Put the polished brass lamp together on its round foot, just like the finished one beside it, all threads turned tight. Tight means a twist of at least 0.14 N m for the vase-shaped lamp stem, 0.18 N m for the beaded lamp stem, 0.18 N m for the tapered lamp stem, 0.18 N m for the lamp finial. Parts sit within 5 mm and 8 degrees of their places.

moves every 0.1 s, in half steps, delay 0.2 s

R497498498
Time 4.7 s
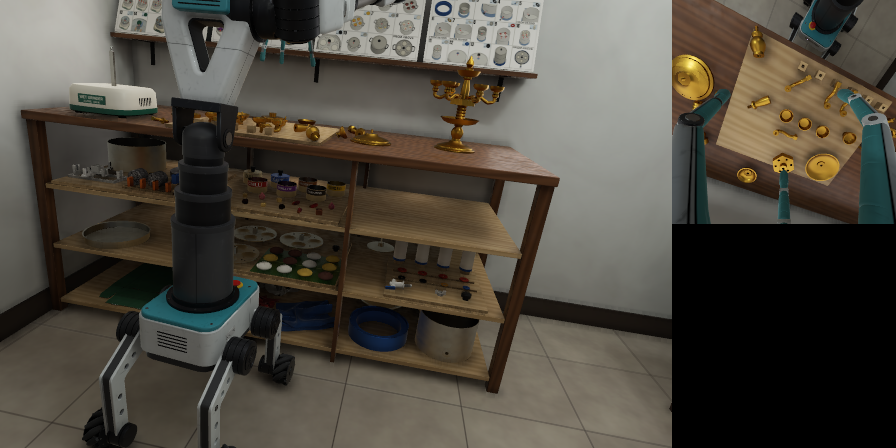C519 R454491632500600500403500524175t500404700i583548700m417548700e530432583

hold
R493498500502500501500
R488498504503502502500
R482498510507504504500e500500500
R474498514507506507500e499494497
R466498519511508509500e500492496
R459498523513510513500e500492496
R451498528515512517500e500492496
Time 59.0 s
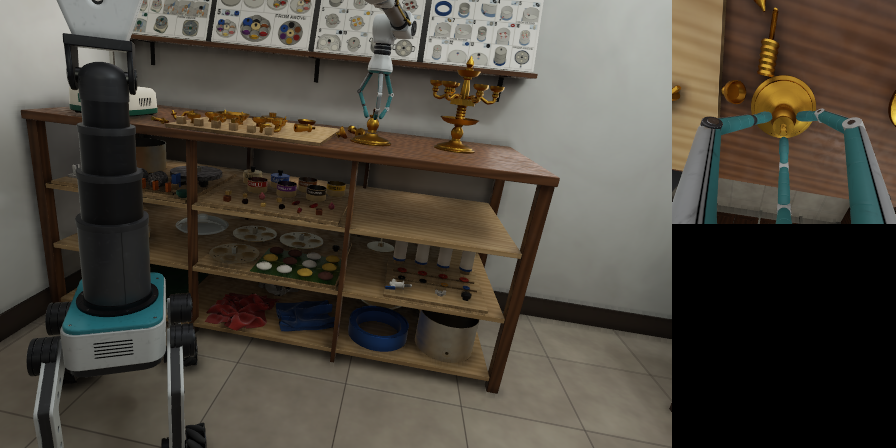C519 R535529638500600500599500486043t500472699i525514699m476514699e502433556

R498498496502358501500
R498496496502366501500
R499496497500406500500
Re496520509
R497496498500486500500
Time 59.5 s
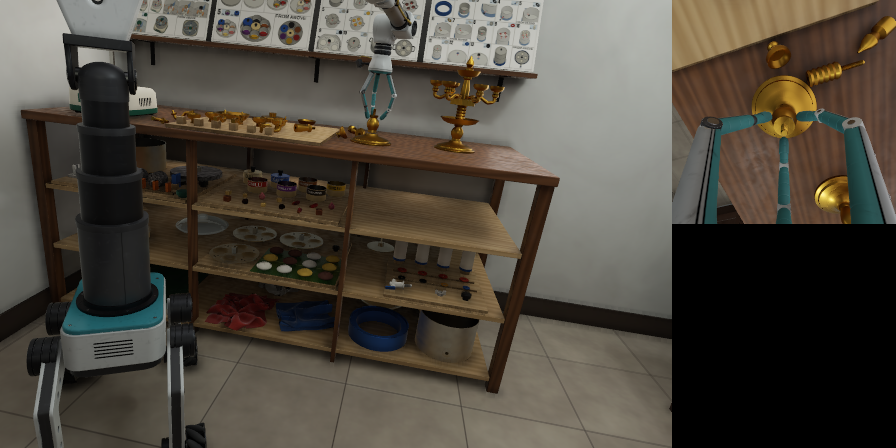C519 R535529638500600500570500571043t500472699i525514699m476514699e502433556

hold
Re498516506
R498496496
hold
hold
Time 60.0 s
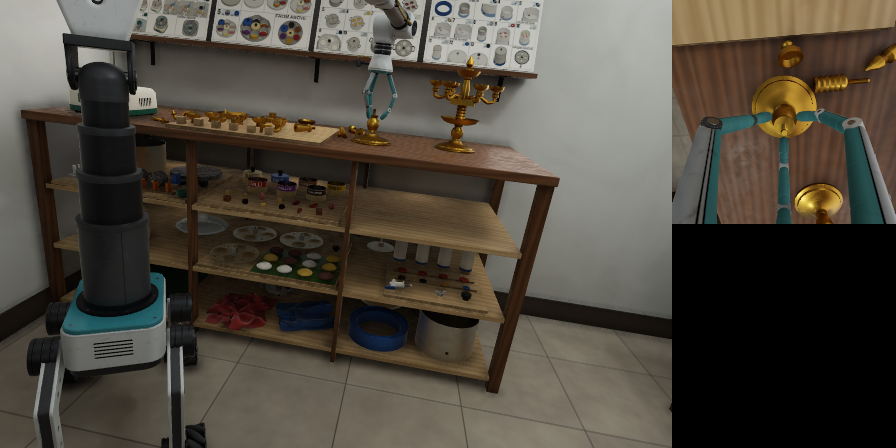C519 R535528638500600500568500573043t500472699i525514699m476514699e502434556

R498498496500504500500t500502500i499499500m502499500
R498498496500510500500t500505500i497498500m504498500
R498498496500518500500m504498500
R498496496500532500500t500504500i497498500m504498500
R497496498500570500500t500504500i497498500m504498500
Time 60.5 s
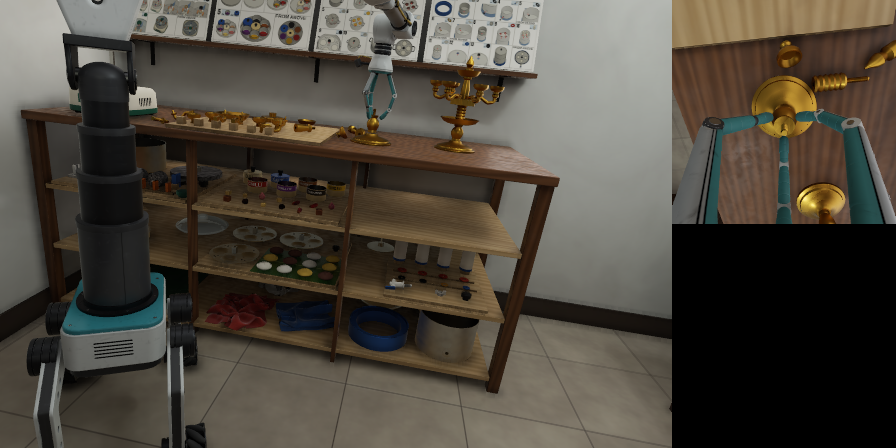C519 R535529638500600500573500568035t500477699i522513699m480512699e502434556

R497496498500608500500t500504500i497498500m504498500
R498496496500636500500t500504500i497498500m504498500
R498496496500644500500t500505500i497498500m504498500
R498496496500648500500t500499500i497498501m500499500
R498496499500648500500i497498501m499500500
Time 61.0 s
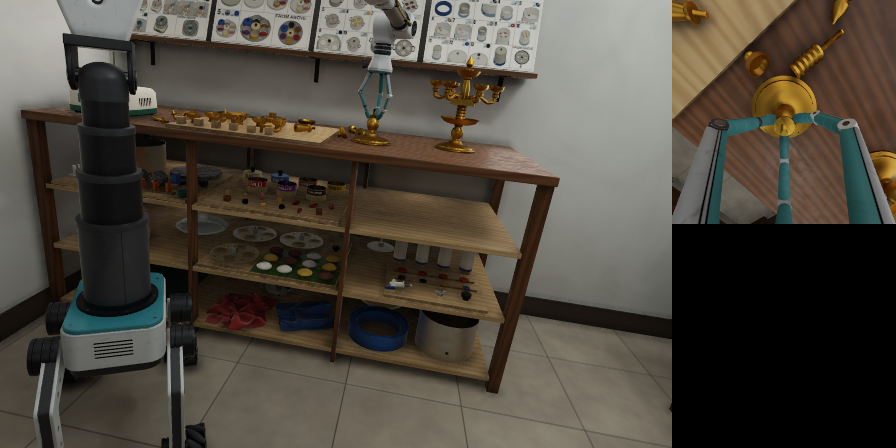C519 R535529638500600500599500489025t500481700i518510699m485509700e502433556

R498496499500648500500t500506498i495498498m506496498
R498496496500646500500t500519494i482491493m521487492
R498496496500646500500t500529489i469483484m534480483
R499496497500648500500t500531488i464480482m537477481
R500494496500648500500i465481482m535477481e498514511
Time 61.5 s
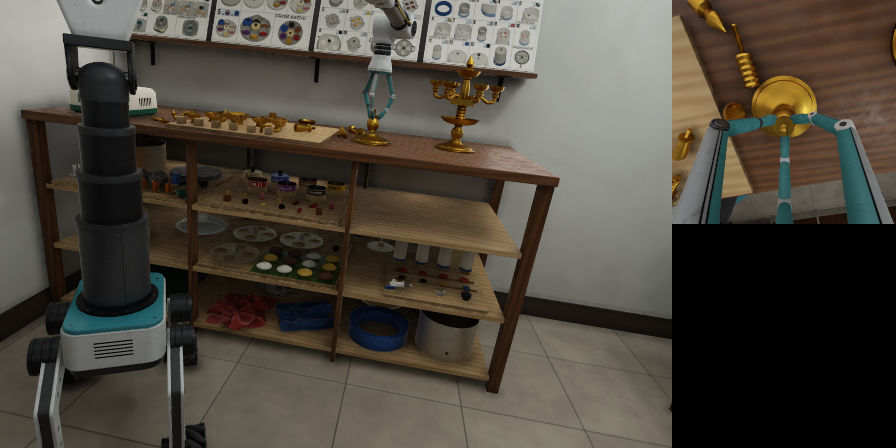C519 R535529638500600500534500406020t500484698i515508698m487510699e502433556

R499492494500648500500t500528489m535476481
R499492494500648500500
R499492494500648500500
R499492494500648500500
R499492494500648500500
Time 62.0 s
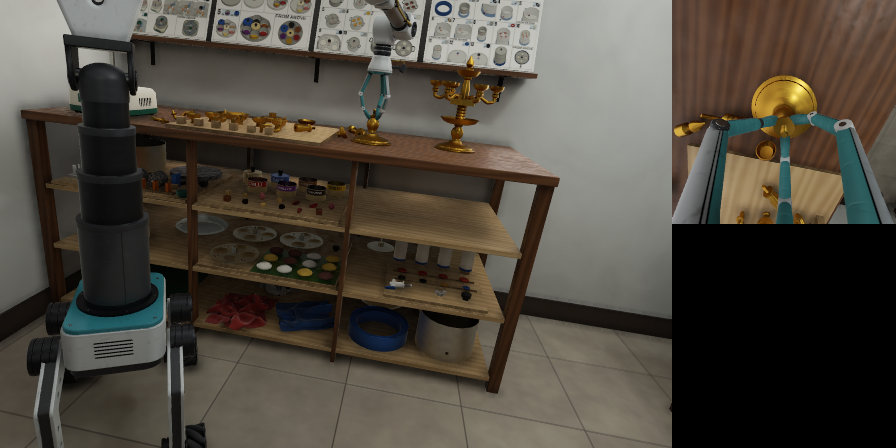C519 R535529638500600500430500429019t500484698i515508698m487510699e502433556

R499492494500648500500
R498492496498648499500
R498492496498648499500
R498492496500646500500
R499492494500646500500i465482483e498516511
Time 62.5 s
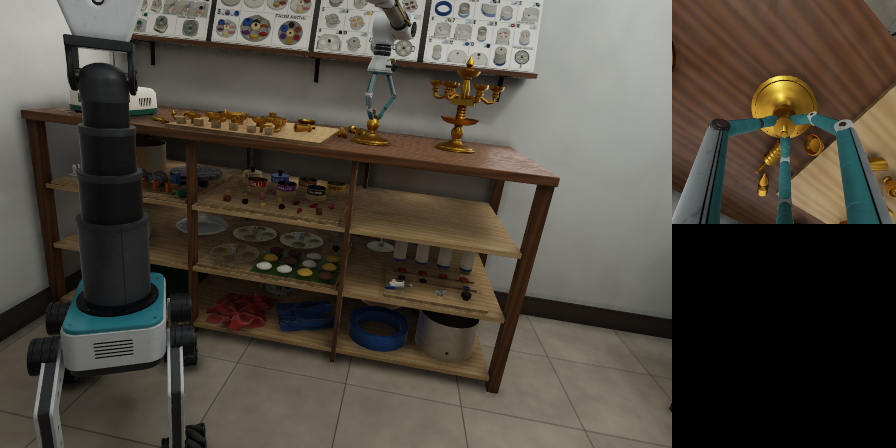C519 R535529638500600500405500532019t500484698i515508698m487510699e502432556

R499492494500648500500e498518511
R498492496499648502500m535475480
R498492496500644500500
R498492496500620500500
R498492496500590500500
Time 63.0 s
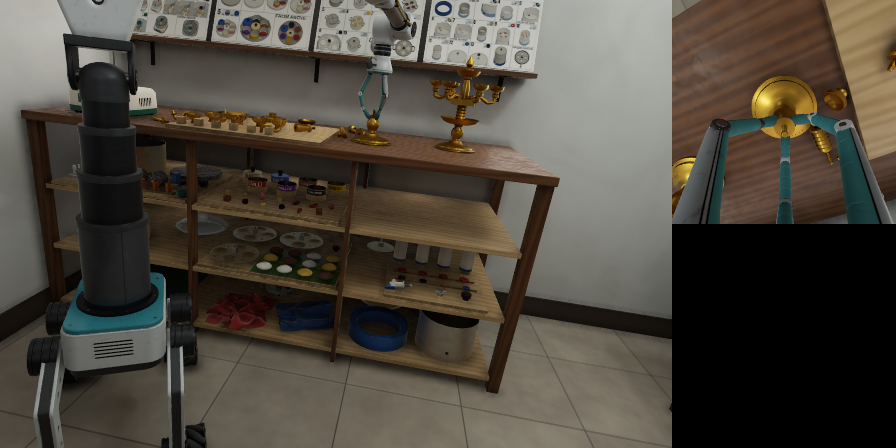C519 R535529638500600500486500599019t500484698i515508698m488510699e502433556

R498492496500552500500
hold
Ri464483483m534474481
R498492496502502501500
hold
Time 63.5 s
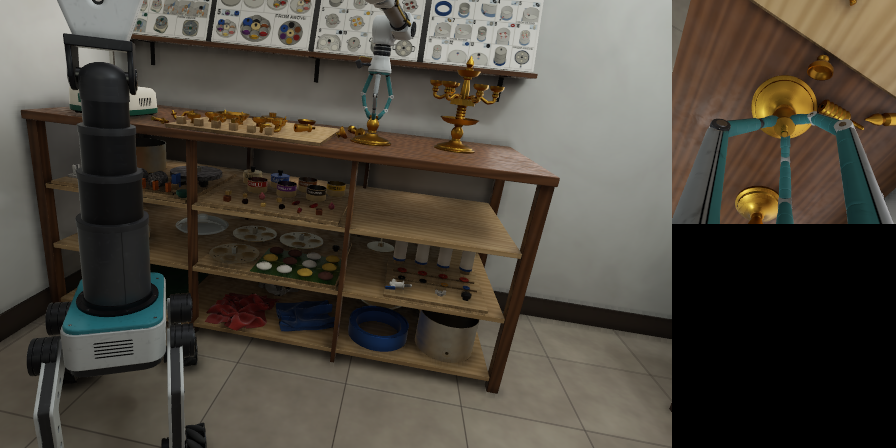C519 R535530638500600500517500599019t500484698i515508698m487510699e502432556

hold
R498492496500500500500
Rt500521492i473487488m527480486
R499492497500498500500t500507498i490495497m509493497
R498492496500494500500t500499500i501500500m499500500
R498492496500486500500t500499500i501501500m499501500
R498494496500472500500t500499500i501501500m499501500
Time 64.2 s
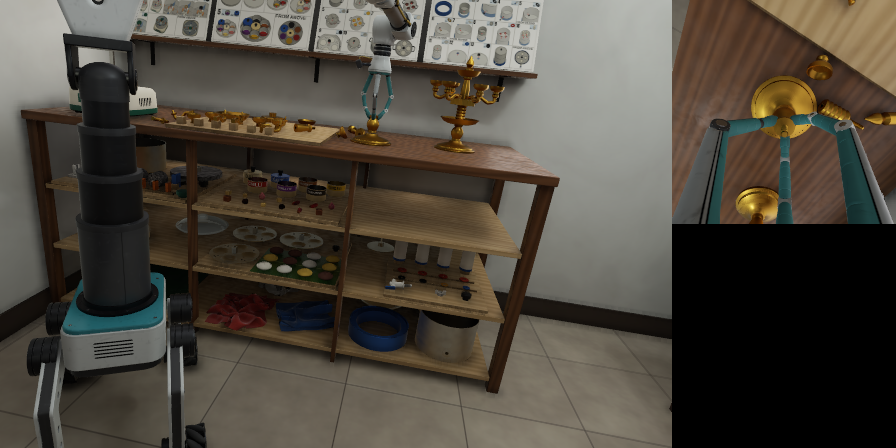C519 R535529638500600500516500599022t500483699i516509699m486510699e502432556

R498496496500436500500t500499500i501501500m499501500
R495498497500398500500t500495500i504502500m494503500
R495498497500370500500t500490500i508504500m490504500
R495498497500362500500i507503500
R498498496501360498500t500496501i503502500m496501500
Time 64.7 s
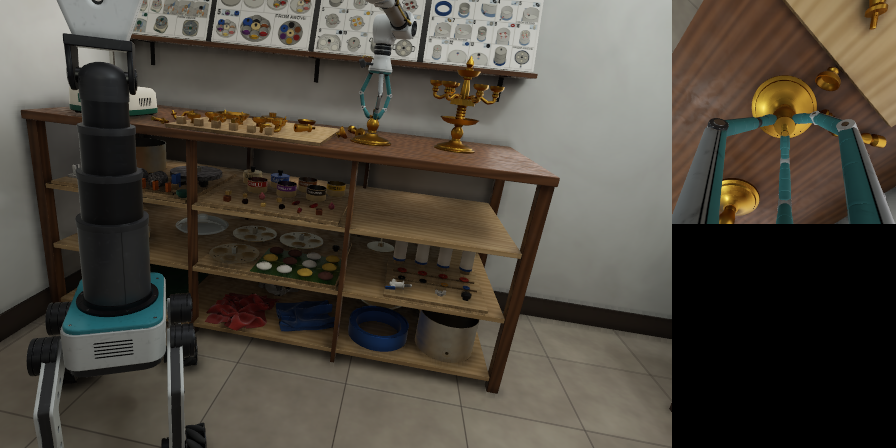C519 R535529638500600500463500593035t500476699i521512699m480513700e502432556

R498498496501358498500
R498496496501358498500
R498496496500358500500e499518509
R498496496500358500500
R497496498500358500500
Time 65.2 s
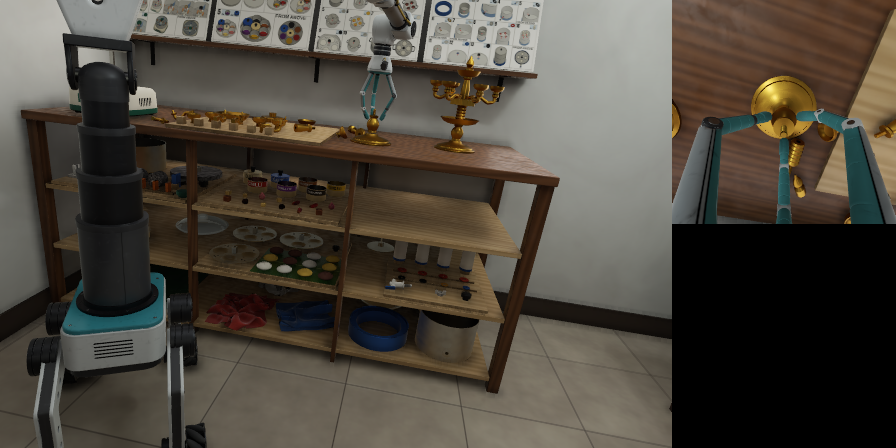C519 R535529638500600500403500523044t500472700i524514699m475514700e502432556

R498496496501358498500
R497498498501358498500
R498496496500358500500
R498496496500358500500
R498496496500360500500
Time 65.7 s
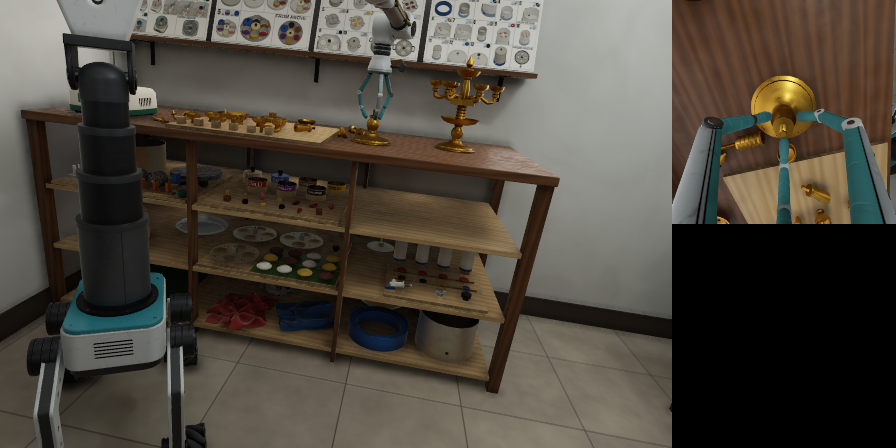C519 R535529638500600500442500418044t500472700i524514699m475514700e502433556

R498496496501360498500
R498496496501360498500
R497496498500358500500
R497498498500358500500
R498498499500358500500
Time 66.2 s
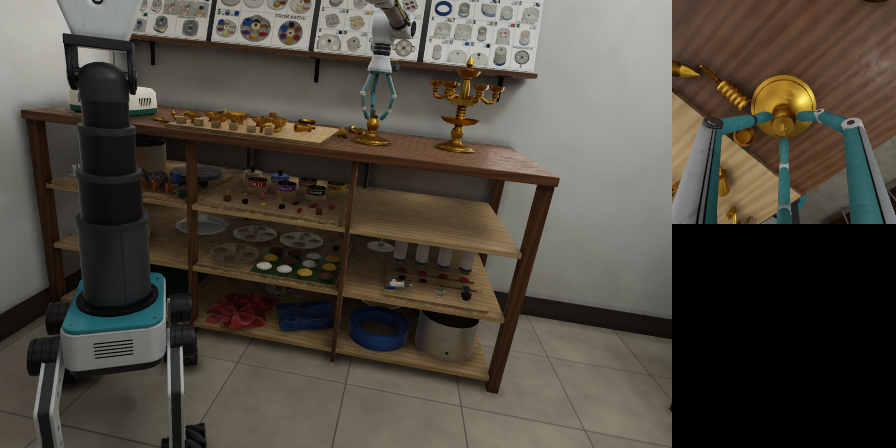C519 R535529638500600500544500410044t500472700i524514699m475514700e502433556

R499498497500358500500e499516509
R498496496500358500500
R498496496500358500500
R498496496500358500500
R498496496500358500500
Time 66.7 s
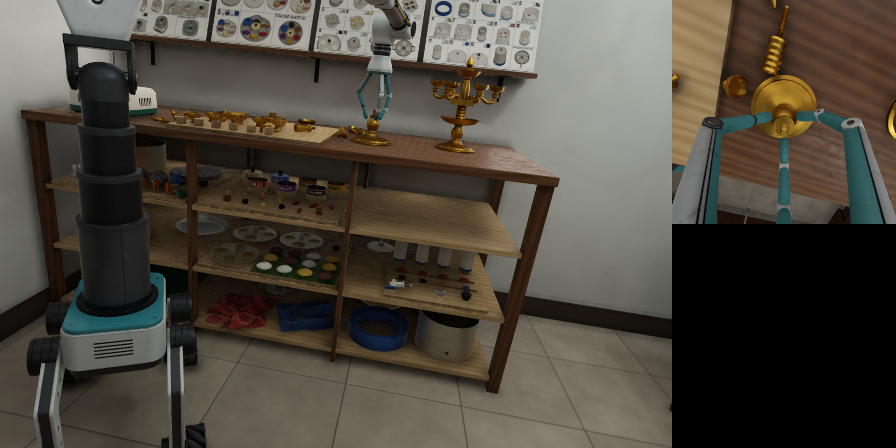C519 R535529638500600500600500496044t500472700i524514699m475514700e502433556

R497496498500366500500
R497496498500406500500
hold
hold
hold
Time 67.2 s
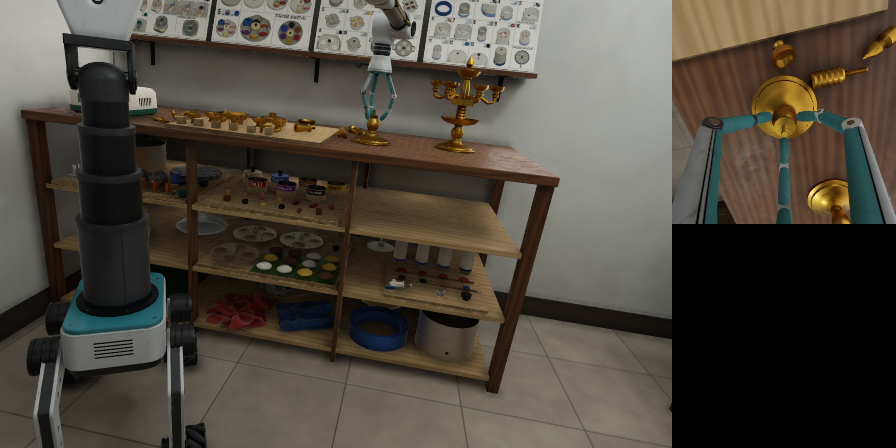C519 R535529638500600500570500572044t500472700i524514699m475514700e502433556

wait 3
R499498497
hold
hold
R498498496
hold
hold
R498496496500504500500t500504500i498498500m503498500
R497496498500508500500t500506500i496497500m505497500
R497496498502518501500t500506500
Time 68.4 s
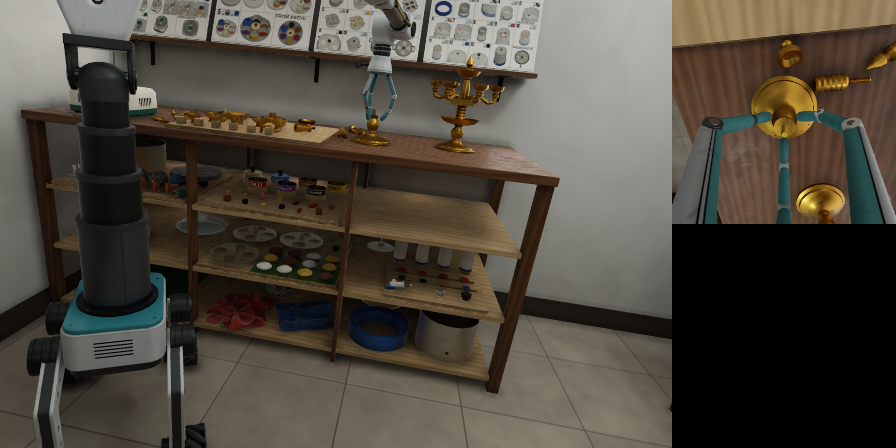C519 R535530638500600500570500572042t500473700i524514699m476514700e502433556

R497496498502532501500t500506500i496498500m504497500
R498496496500570500500t500506500i496498500m504497500
R498496496500608500500t500506500i496498500m505497500
R498498496500634500500t500506500i496498500m505498500
R499498497500644500500t500501499i496498500m505498500
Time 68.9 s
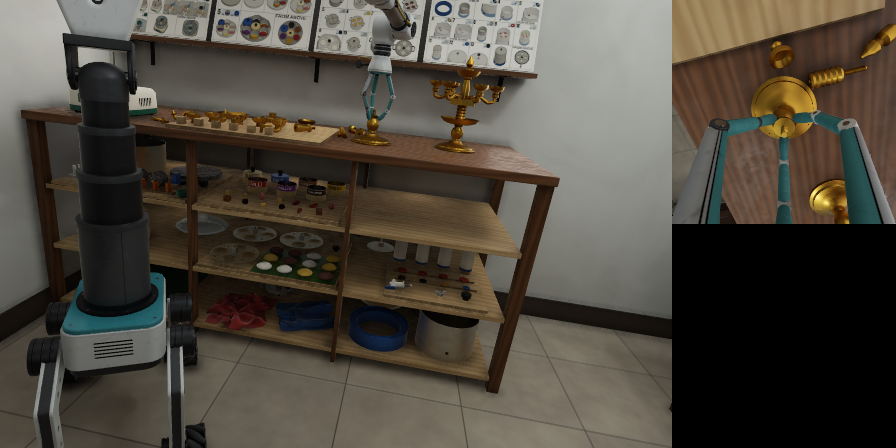C519 R535529638500600500587500549026t500482700i518510699m482510700e502433556

R499498497500648500500t500503499i499500500m501499499e498516511
R499498497500648500500t500514495i486492495m513491495
R497496498500648500500t500526491i473485488m525483488
R499496497500648500500t500533486i463479481m536477481
R499496497500648500500
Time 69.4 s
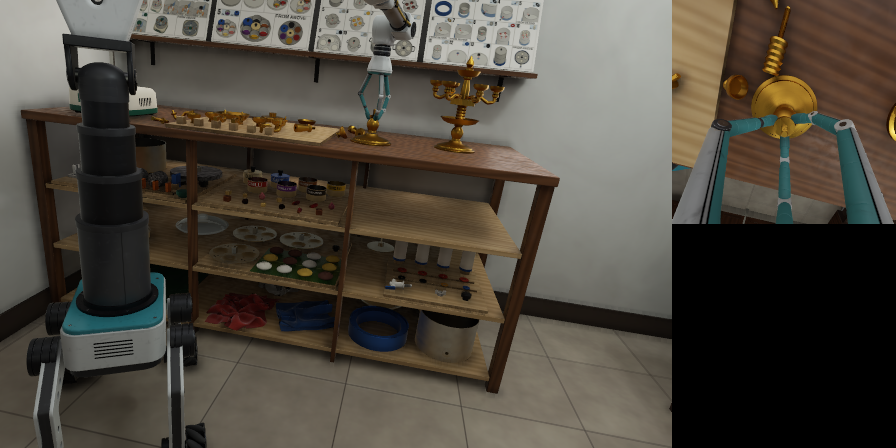C519 R535530638500600500578500437020t500485700i516509699m486509699e502434556

R499496494500648500500
R499496494500648500500t500531487
R499496494500648500500i466478482
R499496494500646500500
R497496493500646500500
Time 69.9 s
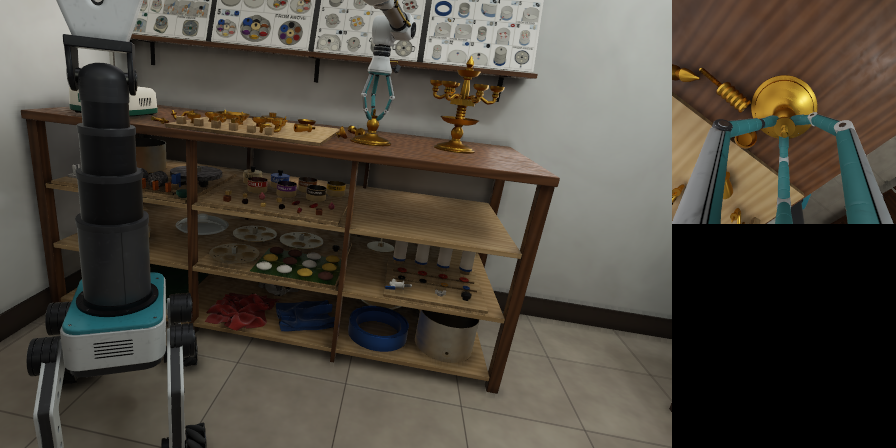C519 R535530638500600500488500401019t500485699i514509699m485508699e502433557

R497496493500648500500
R496496495500648500500i466477482m537480481e498512506
R496496495500648500500
R496496495500646500500
R496496495498648499500
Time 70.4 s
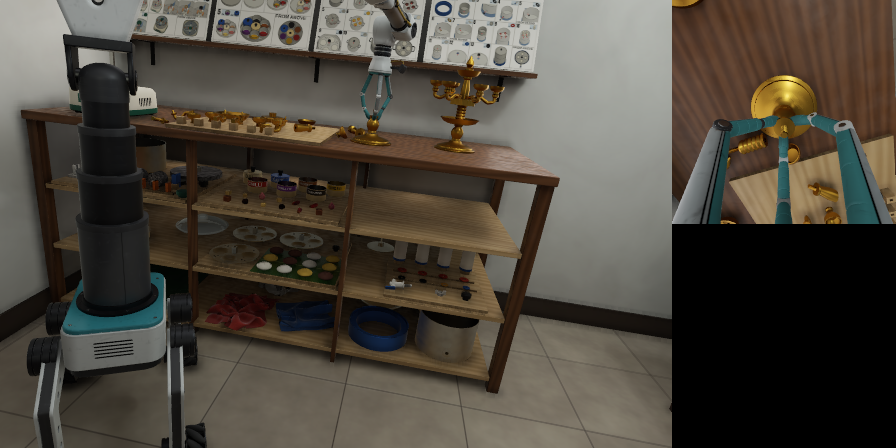C519 R535530638499600500402499478019t500485699i514509699m485508699e502433556

R496496495498648499500i467476482
R496496495498648499500
R496496495500646500500
R496496495500646500500
R495496497500642500500
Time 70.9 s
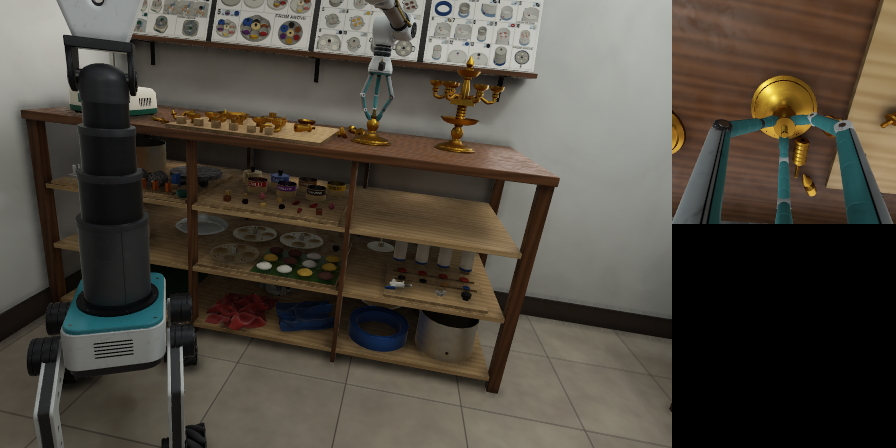C519 R535530638500600500429500571019t500485699i514509699m486508699e502432556

R495496497499618502500
R497496498499588502500e497520512
R497496498499550502500i467475481
hold
hold
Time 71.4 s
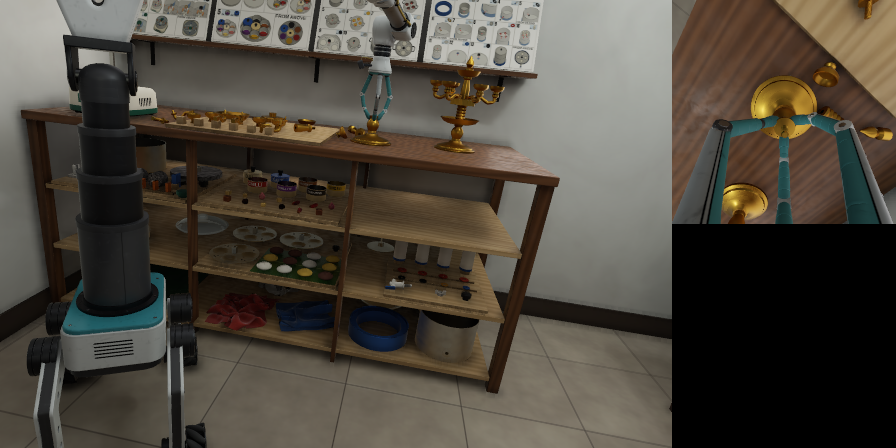C519 R535530638500600501511499599019t500485699i515509699m486508699e502432556

hold
R497496498500498500500t500523491i474481487m528484487
R497496498500494500500t500508498i491493497m510494497
R497496498500486500500t500499500i501500500m500501500
R497496498500472500500t500499500i501501500m499501500
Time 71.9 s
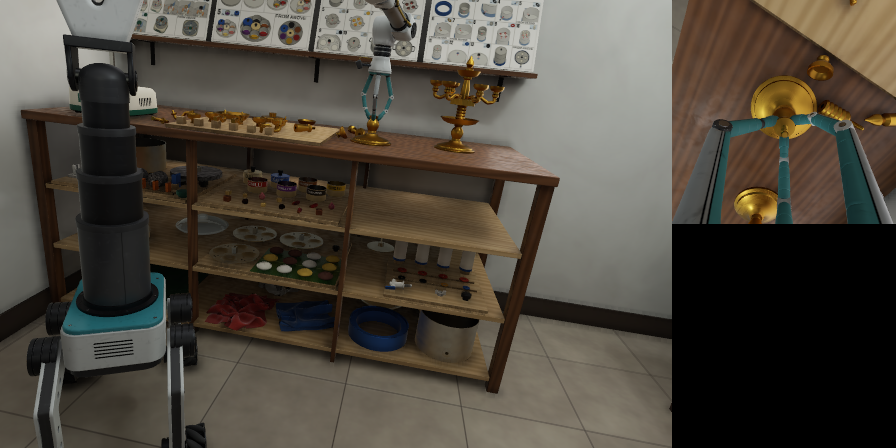C519 R535530638500600501515499599020t500485699i515509699m486508699e502433556

R497496498500436500500t500498500i502501500m498501500
R497496498500398500500t500498500i502501500m499501500
R499496497500372500500t500494500i505503500m496503500
R499496497501362498500t500489499i508504500m491506499
R499496497501358498500i506503500m493504500
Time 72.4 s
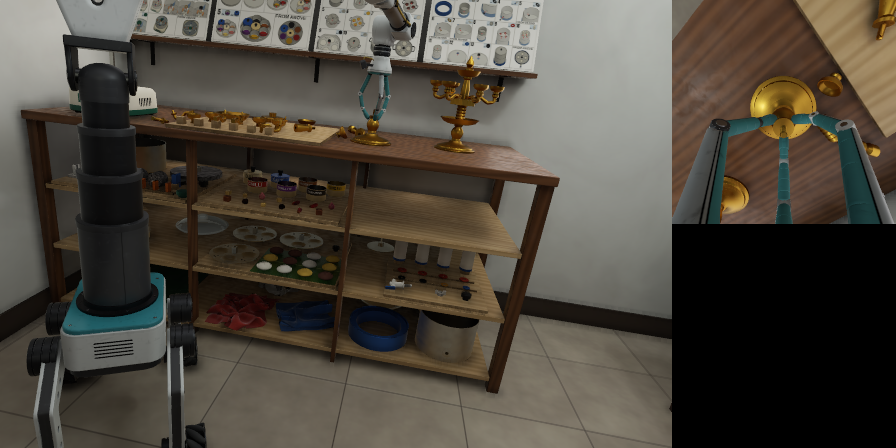C519 R535530638500600500463500593028t500480700i518511699m483510700e502433557

R498496496501358498500t500496500
R498496496500358500500
R498498496500360500500
R498496496501360498500
R498496496501358498500
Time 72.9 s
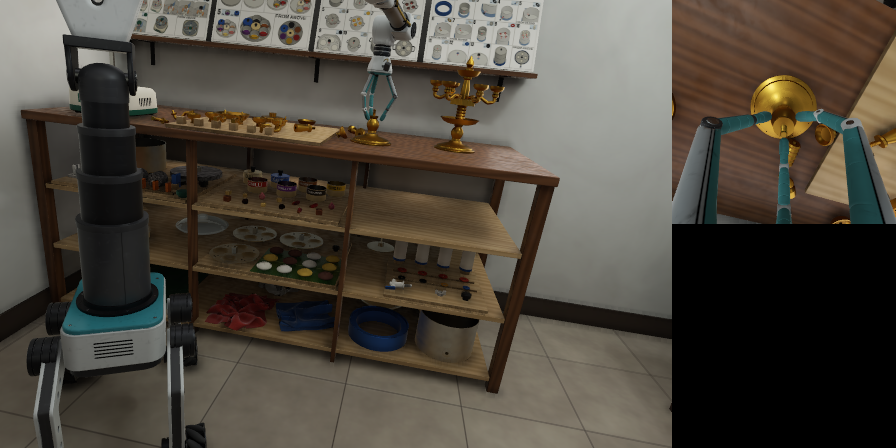C519 R535530638499600500400499501043t500472700i524514699m475514700e502433557

R498496496501358498500
R498496499500358500500e498520511
R498498499500360500500
R497496498500358500500
R498498496501358498500
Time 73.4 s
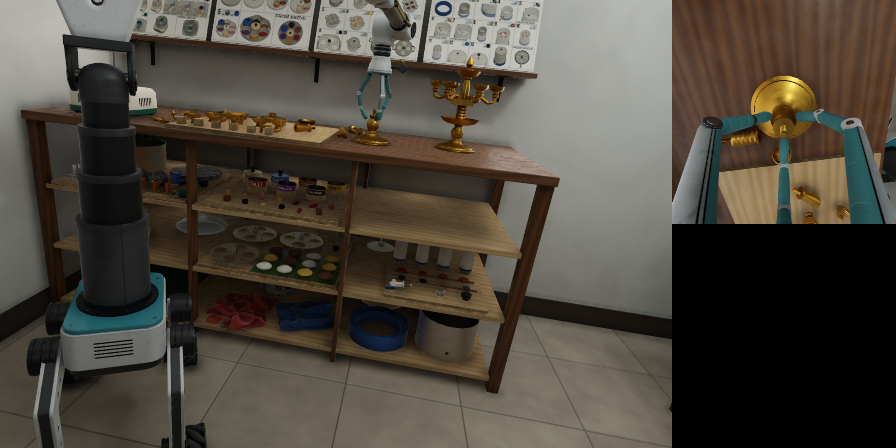C519 R535530639500600500442500418043t500472700i524514699m475514700e502434557

R498496496501358498500
R498496496500360500500
R498496496500360500500
R498498496500360500500
R498496496502358501500
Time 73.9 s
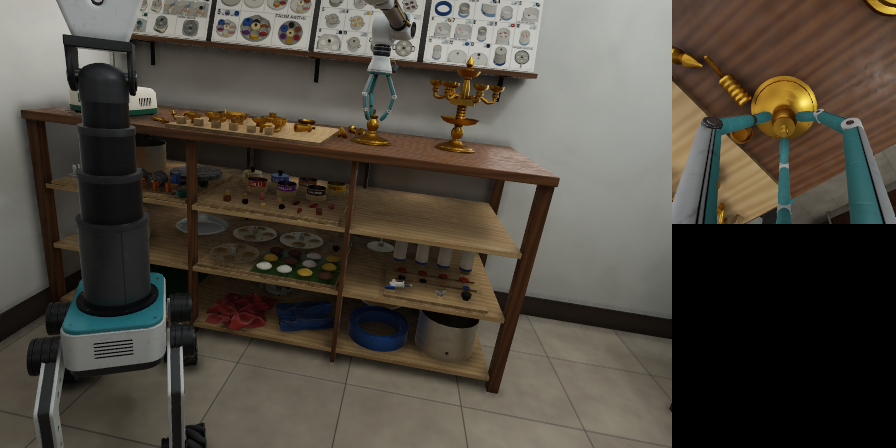C519 R535530638500600500553500415043t500472700i524514699m475514700e502433557

R498496496502358501500
R497496498500358500500
R497496498501360498500
R497496498500360500500
R498496496500358500500e499516509
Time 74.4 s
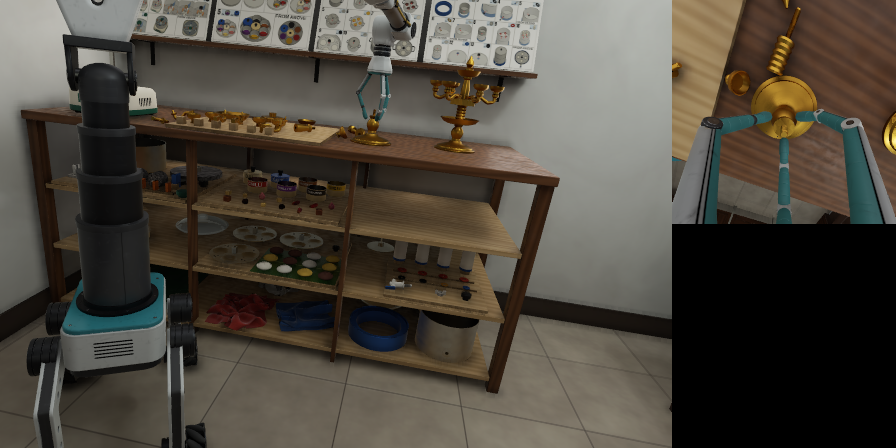C519 R535530638500600500600500496043t500472700i524514699m475514700e502433557

R498496496500366500500
R498496499500406500500
R499496497500452500500
R498498496
hold
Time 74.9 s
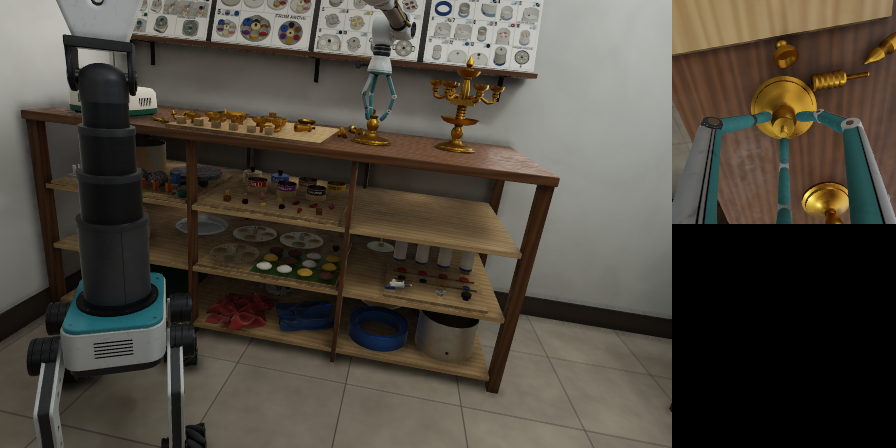C519 R535530638500600500569500572043t500472700i524514699m475514700e502434556

hold
R498496496500504500500t500503500i498499500m503498500
R498496496500510500500t500505500i496498500m505497500
R499496497500520500500t500505500
R497496498500534500500t500505500i496498500m505497500
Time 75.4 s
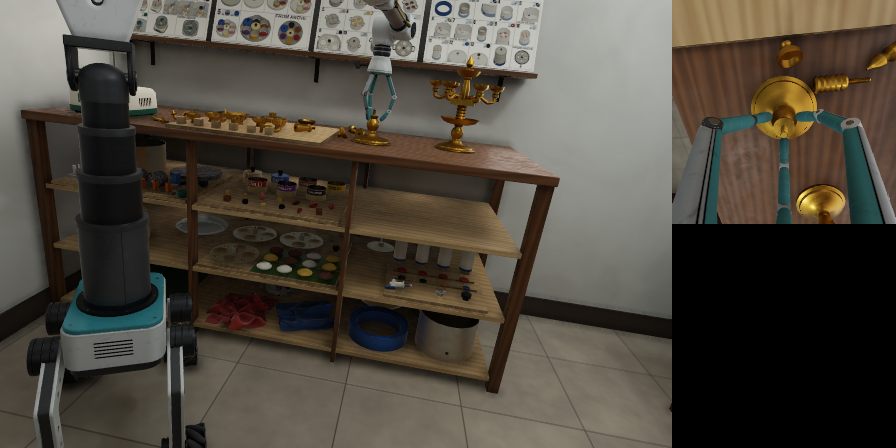C519 R535530638500600500572500570036t500476700i521512699m479512700e502434556

R497496498500570500500t500505500i496497500m505497500
R497496498500608500500t500505500i496497500
R498496496500634500500t500505500i496497500m505497500
R499498497500644500500t500505500i496498500m501499500
R498498496500646500500t500502499i499500499m502498499
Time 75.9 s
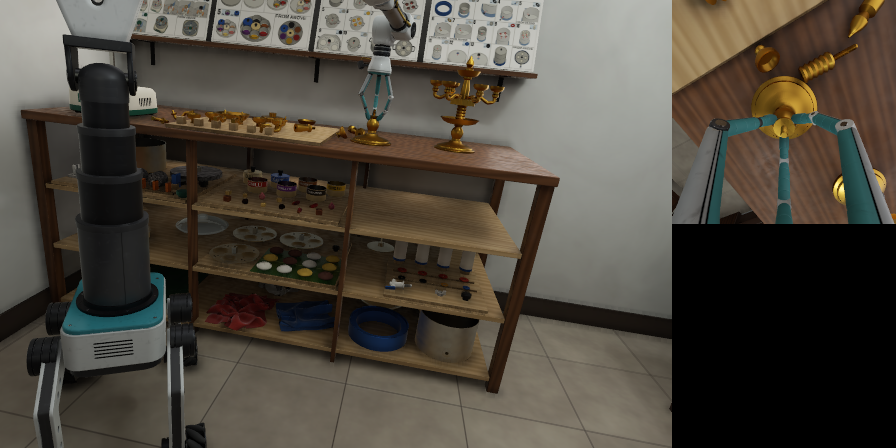C519 R535530638500600500598500520024t500482700i516509699m484510700e502434557

R498498496500648500500t500512496i485492495m515491494
R498496496500648500500t500522490i472485487m529483486
R499496497500648500500t500530487i462480481m537477481
R498496496500648500500e499514509
R498496496500648500500t500528488m537479481
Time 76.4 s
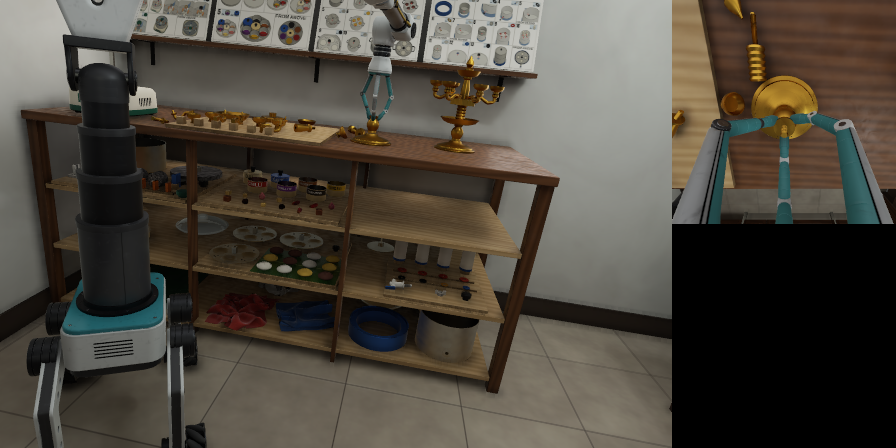C519 R535530638500600500561500421020t500485699i515508699m485508699e502433557

R498496496500648500500i464479481m538481481
R498496496500646500500
R498496496501646498500
R496494495501648498500
R496496495501648498500
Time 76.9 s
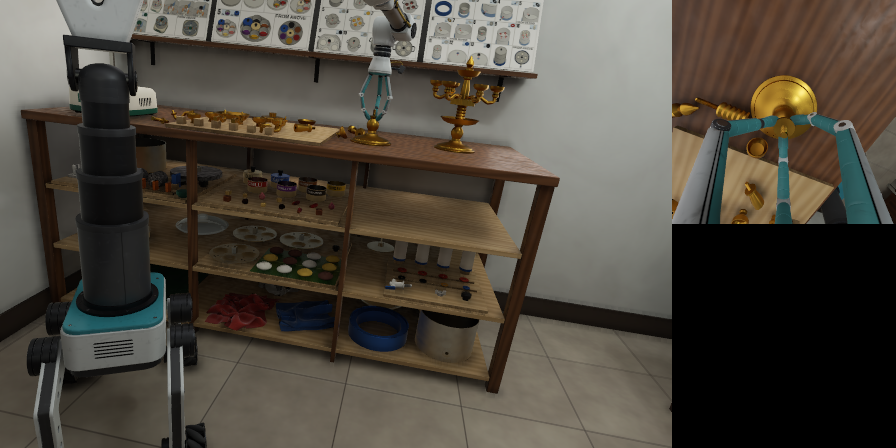C519 R535530638500600499446499416020t500485698i514509699m485508699e502434557

R498496496500648500500
R497496498500648500500i465478481m539482481
R497496498501648498500
R495496497501646498500
R495496497501646498500
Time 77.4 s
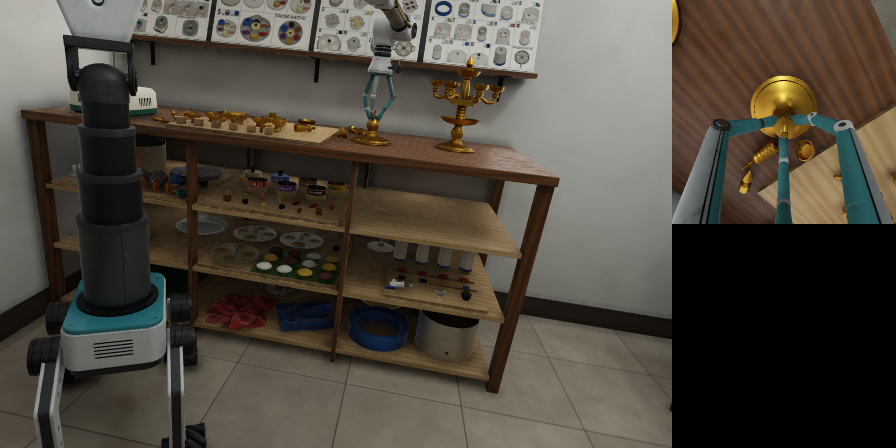C519 R535530638499600500401499512020t500485698i515508699m485508699e502433557

R497496498500648500500e499518509
R497496498498648499500
R497496498498648499500
R497496498498642499500i464479481m539483481
R497496498500618500500
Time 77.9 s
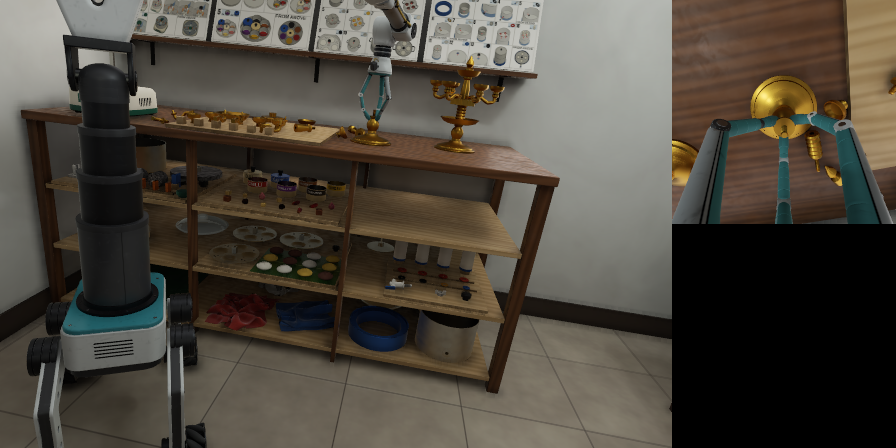C519 R535530638500600500467500594020t500485698i515508699m485508699e502433556

R497496498500588500500
R497496498500550500500
hold
hold
hold
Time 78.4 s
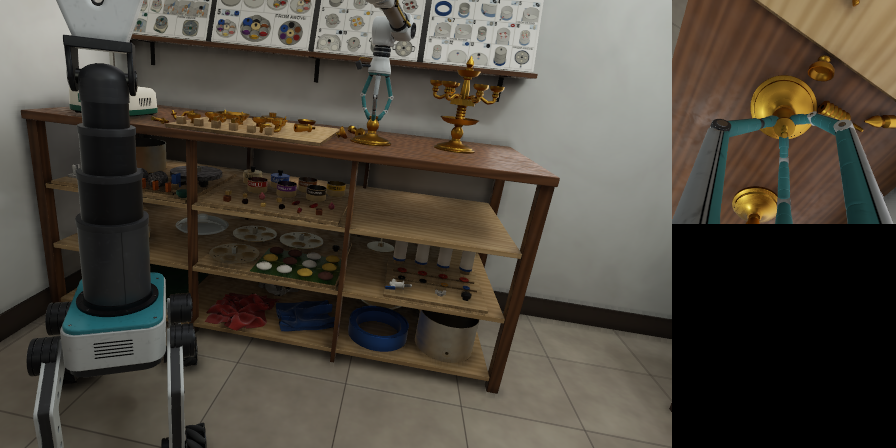C519 R535530638500600501517499599020t500485698i515508699m485508699e502432556

Rt500521492i472484487m530487487
R498494499499494502500t500507498i490494497m511496497
R498494499499486502500t500499500i501500500m499500500
R498496499499472502500t500499500i501501500m499501500
R497496498498438499500t500499500i502501500m498501500
R498496496501402498500t500499500i502501500m498502500
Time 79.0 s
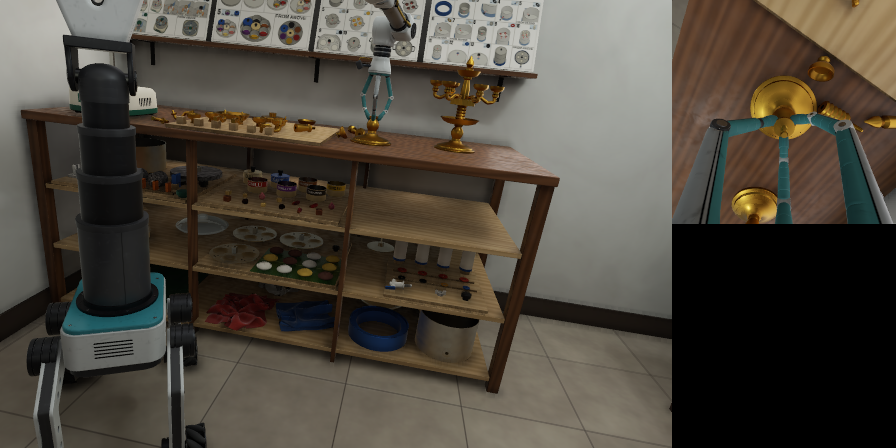C519 R535530638500600500510500600023t500482699i516509699m484508699e502433557

R499496497501378498500t500495500i505503500m495503500
R500496496500370500500t500490500i507504500m493505500
R498496496500368500500i506504500m494504500
R498498496500368500500t500495500m497502500
R498496496501368498500
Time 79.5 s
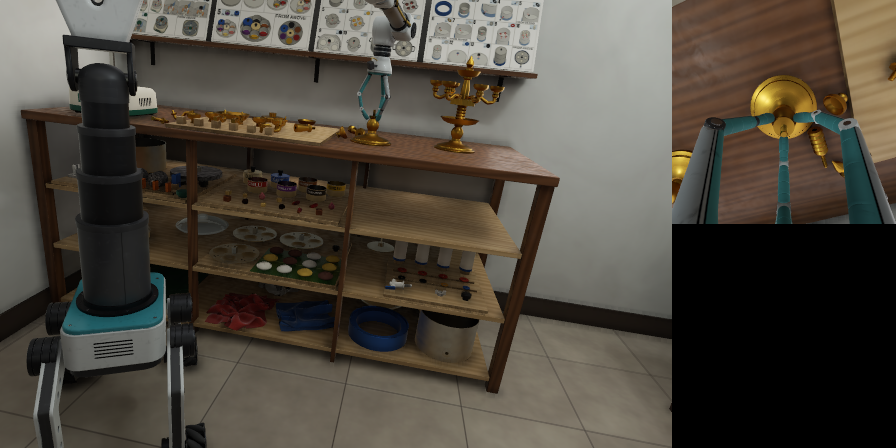C519 R535530638500600500425500566042t500472699i523513699m476514700e502433557

R499496497501368498500t500501500
R498496499501366498500e499518509
R497496498500366500500
R497496498500368500500
R498496496500368500500
